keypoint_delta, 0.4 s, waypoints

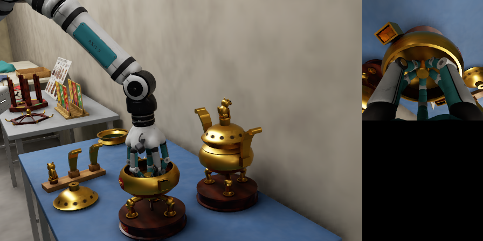R -113 442 995, 2 100 0, -56 1 83, 27, tips 0 -22 148, 21 -7 147, 13 17 147, -12 17 147, -20 -6 148. Base. Camera 587, -2 28 96, 100 6 0

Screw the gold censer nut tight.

R500501500466501510533500489t500515492i479507489m488485489r510486490l519505489 B500500500
